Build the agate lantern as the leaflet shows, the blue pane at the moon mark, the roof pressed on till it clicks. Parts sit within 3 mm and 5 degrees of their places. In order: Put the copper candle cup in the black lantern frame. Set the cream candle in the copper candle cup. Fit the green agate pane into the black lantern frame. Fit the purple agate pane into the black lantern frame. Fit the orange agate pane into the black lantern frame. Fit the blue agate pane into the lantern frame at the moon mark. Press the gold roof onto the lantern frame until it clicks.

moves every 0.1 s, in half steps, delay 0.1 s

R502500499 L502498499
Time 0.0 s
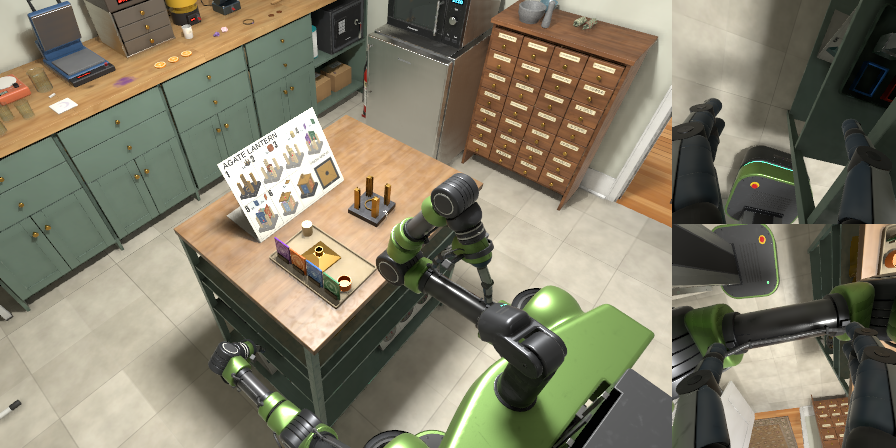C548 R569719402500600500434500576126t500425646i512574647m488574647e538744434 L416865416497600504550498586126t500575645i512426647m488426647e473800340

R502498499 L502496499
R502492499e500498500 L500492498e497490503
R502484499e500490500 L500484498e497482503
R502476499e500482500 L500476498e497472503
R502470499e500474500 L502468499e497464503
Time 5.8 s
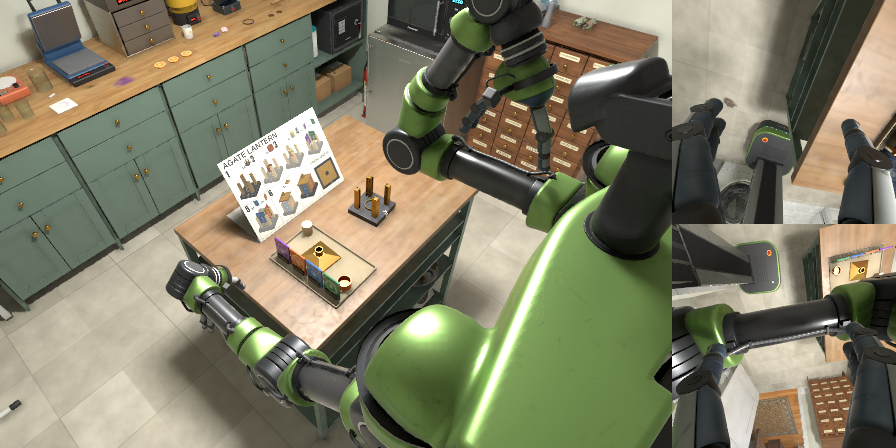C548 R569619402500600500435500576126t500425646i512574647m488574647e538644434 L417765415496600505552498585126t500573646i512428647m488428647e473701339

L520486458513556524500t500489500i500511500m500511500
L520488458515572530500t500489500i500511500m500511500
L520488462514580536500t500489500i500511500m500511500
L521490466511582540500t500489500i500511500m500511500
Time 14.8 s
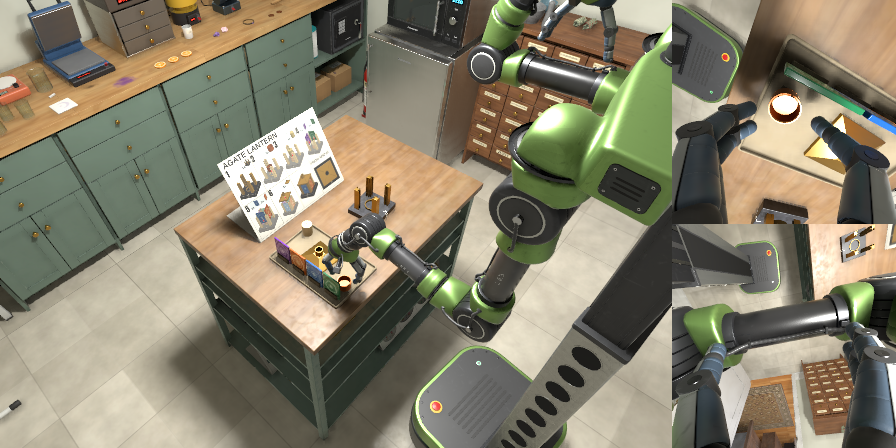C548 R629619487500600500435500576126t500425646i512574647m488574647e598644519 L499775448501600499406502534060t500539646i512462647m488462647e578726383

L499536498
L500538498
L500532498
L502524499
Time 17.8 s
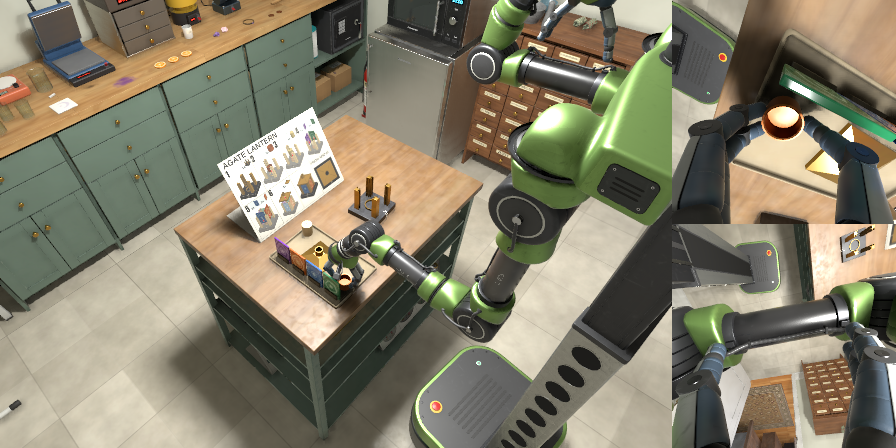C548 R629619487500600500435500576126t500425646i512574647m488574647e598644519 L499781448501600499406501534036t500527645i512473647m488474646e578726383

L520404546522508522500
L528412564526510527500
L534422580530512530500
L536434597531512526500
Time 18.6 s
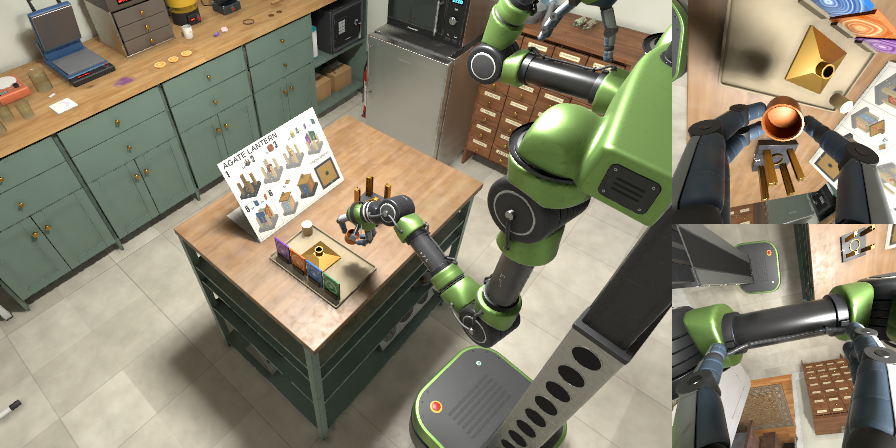C548 R629619487500600500435500576126t500425646i512574647m488574647e598644519 L507755474478594527414468540036t500527645i512473647m488474646e581726380

L540470625499514494500
L539474627489514487500
L539474627481514485500
L540476625472514481500
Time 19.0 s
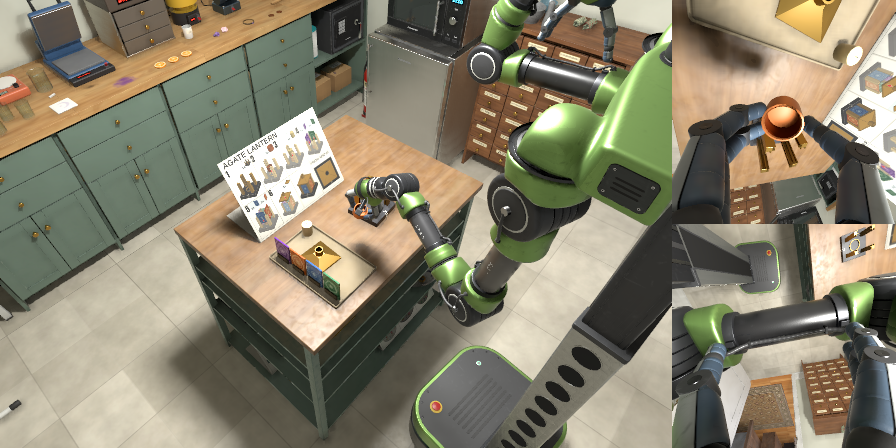C548 R629619487500600500435500576126t500425646i512574647m488574647e598644519 L514751495483594530417470546036t500527645i512473647m488474646e574725394

L539480620465512481500
L538488616463512481500
L535498609463510483500
L528514587472508487500
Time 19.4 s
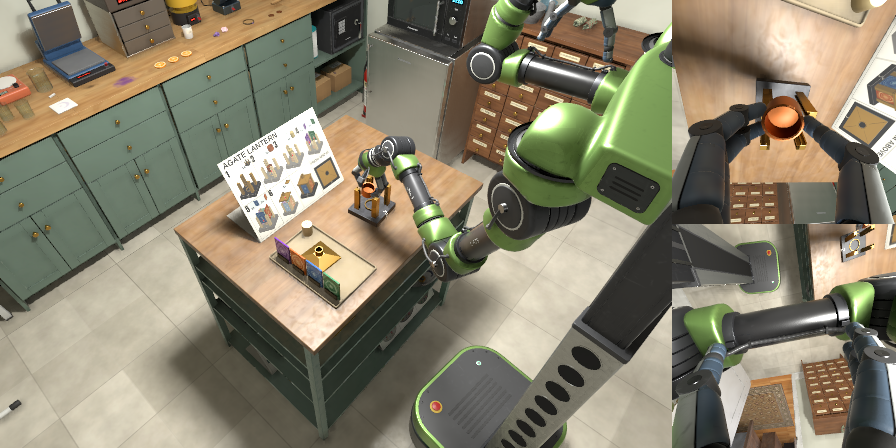C548 R629619487500600500435500576126t500425646i512574647m488574647e598644519 L521748516495599513418489556036t500527645i512473647m488474646e566716420

L521526565481504491500
L514530536491502496500
L508524516
L503514503
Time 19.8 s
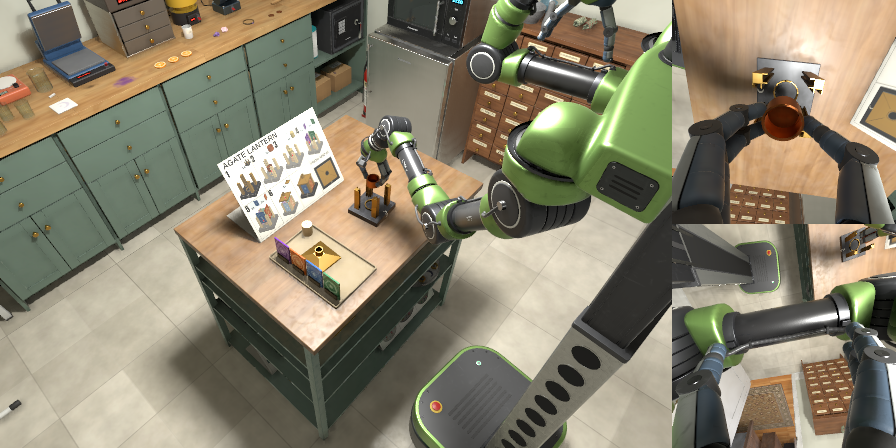C548 R629619487500600500435500576126t500425646i512574647m488574647e598644519 L525752529502600498420503560036t500527645i512473647m488474646e564706437

L500506498
hold
hold
hold
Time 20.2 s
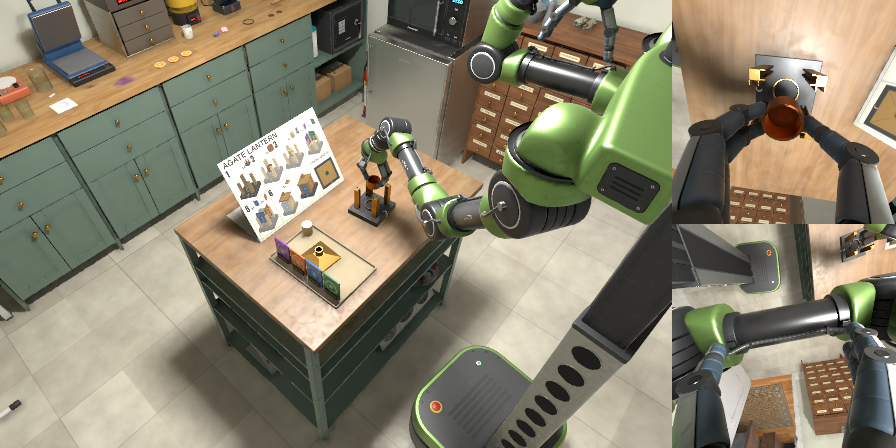C548 R629619487500600500435500576126t500425646i512574647m488574647e598644519 L526755530502600498420503560036t500527645i512473647m488474646e564705438

hold
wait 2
L499496496
hold
hold
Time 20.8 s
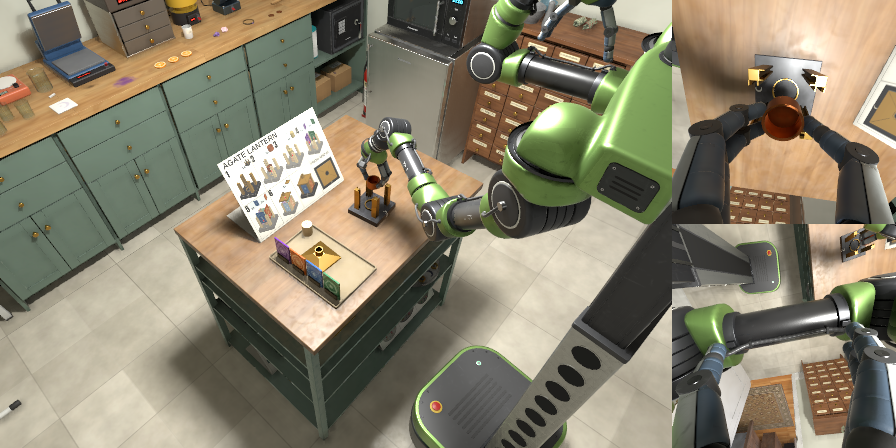C548 R629619487500600500435500576126t500425646i512574647m488574647e598644519 L525755530502600498420503560036t500527645i512473647m488474646e563705438

hold
L501506496
L501514496
L501528496
L501540496
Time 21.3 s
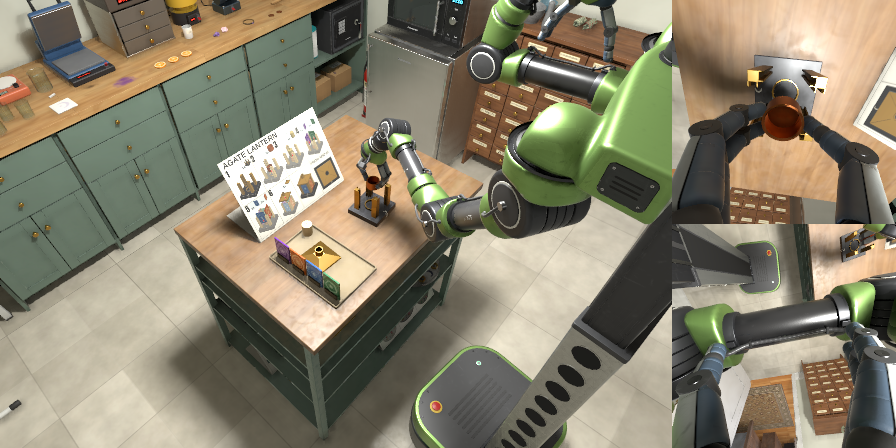C548 R629619487500600500435500576126t500425646i512574647m488574647e598644519 L525756530502600498420503560036t500527645i512473647m488474646e563705437

L501556496
L501568496500500500500
L500570498
L500564498
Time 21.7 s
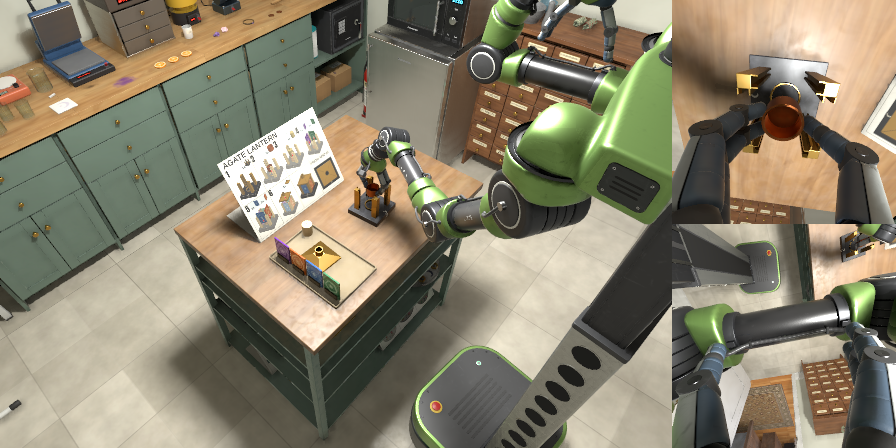C548 R629619487500600500435500576126t500425646i512574647m488574647e598644519 L525765530502600498420503560036t500527645i512473647m488474646e563706437

L500552498
L501540496
L501530496
L501522496
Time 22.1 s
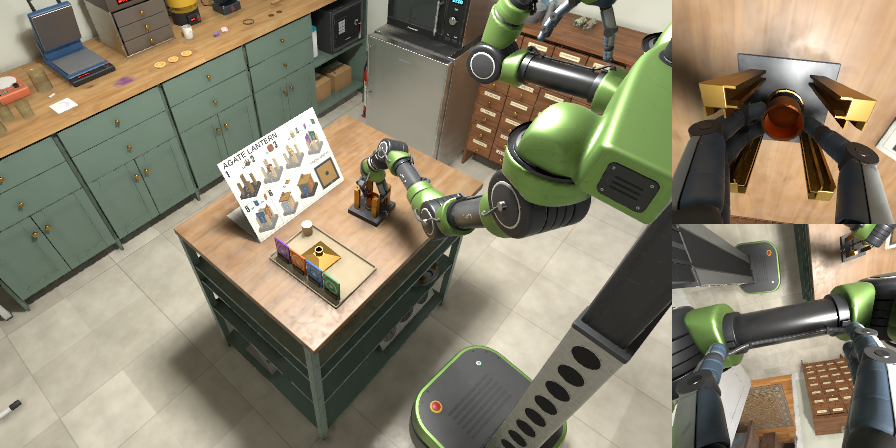C548 R629619487500600500435500576126t500425646i512574647m488574647e598644519 L525775530502600498420503560036t500527645i512473647m488474646e563705438

L500514498
L500508498
hold
L501500496
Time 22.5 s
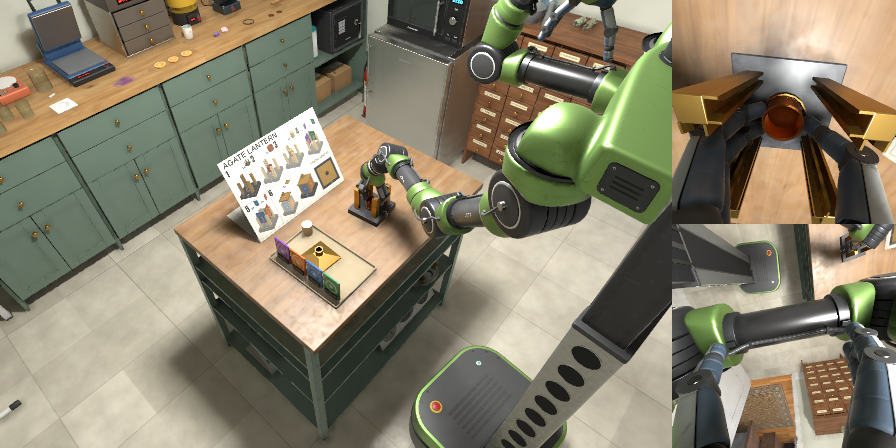C548 R629619487500600500435500576126t500425646i512574647m488574647e598644519 L525779530502600498420503560036t500527645i512473647m488474646e563704439

hold
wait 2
Lt500492498i500508498m500506499
Lt500497500i500503500m500502500
Lt500501500i500499500m500499500
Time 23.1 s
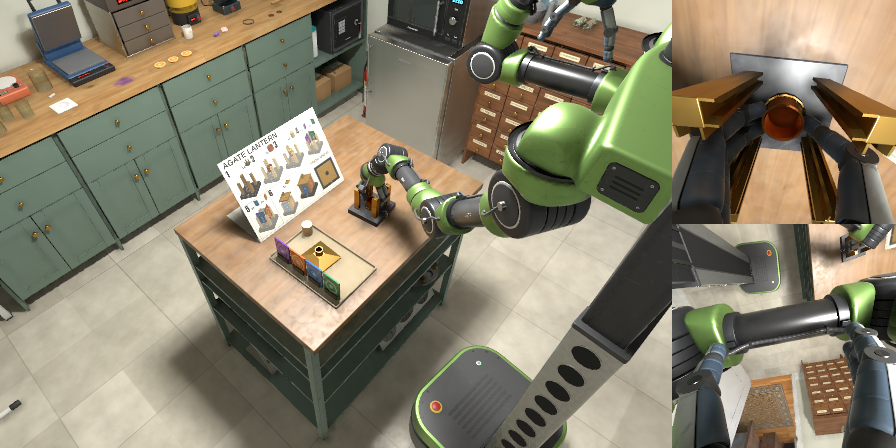C548 R629619487500600500435500576126t500425646i512574647m488574647e598644519 L525779530502600498420503560037t500527645i512473647m488474646e563704439

Lt500502500i500498500m500498500
Lt500503500i500497500m500497500
L500500498t500504500i500496500m500496500
Lt500505500i500495500m500495500
Lt500503500
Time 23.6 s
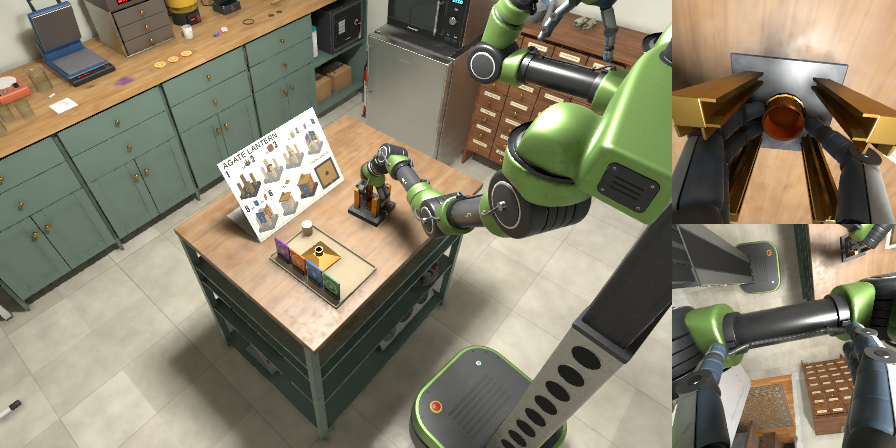C548 R629619487500600500435500576126t500425646i512574647m488574647e598644519 L525779530502600498420503560043t500531646i512470647m488471647e563704439

Li500498500
hold
L501494496
L501484496
L501466496
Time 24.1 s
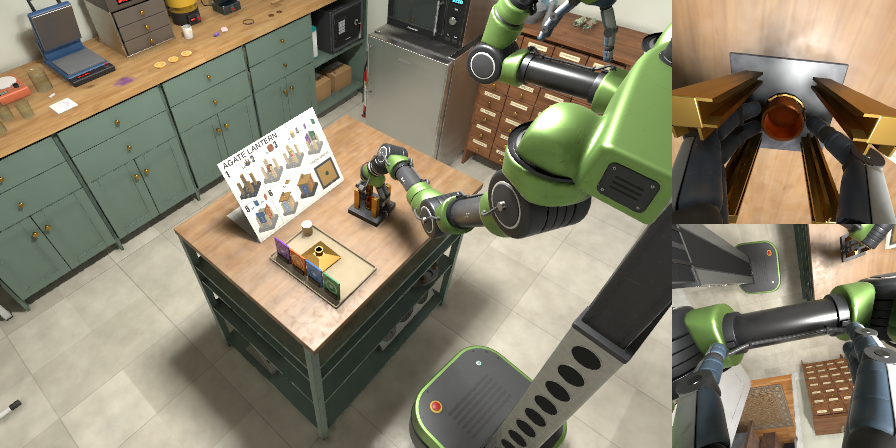C548 R629619487500600500435500576126t500425646i512574647m488574647e598644519 L525779530502600498420503560049t500534646i512467647m488467647e563704439

L500436498
L500408498t500502500i500499500m500499500
L499390498
L494390492502500500500t500501500
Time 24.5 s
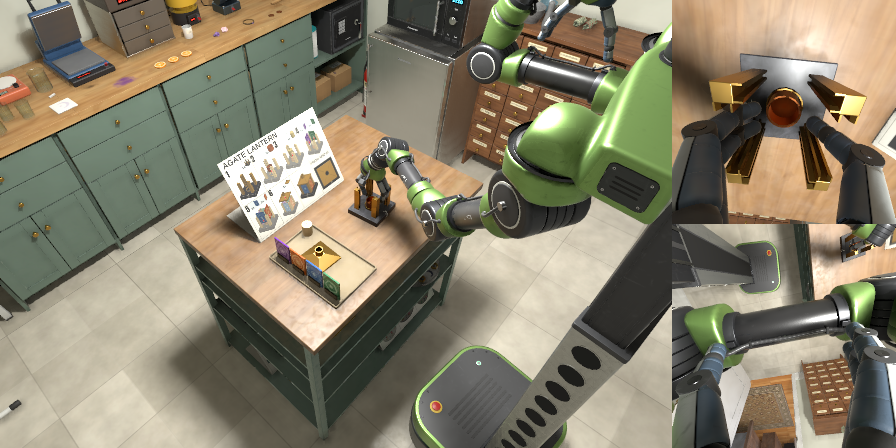C548 R629619487500600500435500576126t500425646i512574647m488574647e598644519 L525770530502600498420502560050t500534646i512467647m488467647e563705437

L479412485505500503500m500499500
L461438476513500505500
L437464464524500512500
L418482456531498516500
